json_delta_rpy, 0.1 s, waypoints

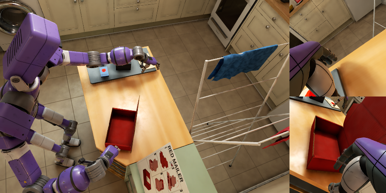R 478 -182 920, -3 8 -100, 42 91 6, 31, tips 15 24 124, 21 70 125, 4 70 125, -12 71 122. L 634 484 853, 1 3 -100, -89 -45 -2, 96, tips 16 13 122, 21 -107 123, 4 -108 124, -13 -108 120. Base. Camera 580 -431 1986, 3 51 -86, 99 12 11

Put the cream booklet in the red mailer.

{"right": {"position": {"x": 0.3, "y": 1.0, "z": 0.0}, "rotation": {"roll": 0.2, "pitch": 0.1, "yaw": 0.0}, "thumb": {"thumb_x": -0.2, "thumb_y": -0.3, "thumb_z": 0.0}, "index": {"index_x": 0.0, "index_y": 0.2, "index_z": 0.0}, "middle": {"middle_x": 0.0, "middle_y": 0.6, "middle_z": -0.8}, "ring": {"ring_x": 0.0, "ring_y": 0.6, "ring_z": 0.0}}, "left": {"position": {"x": -39.3, "y": 92.0, "z": 1.8}, "rotation": {"roll": -3.0, "pitch": -1.4, "yaw": 1.6}, "thumb": {"thumb_x": -0.1, "thumb_y": 7.2, "thumb_z": -4.2}, "index": {"index_x": 0.0, "index_y": -7.0, "index_z": -4.2}, "middle": {"middle_x": 0.0, "middle_y": -6.9, "middle_z": -3.6}, "ring": {"ring_x": 0.0, "ring_y": -7.0, "ring_z": -3.4}}, "base": {"forward": -0.1, "left": -0.2, "turn_left": 0.0}}
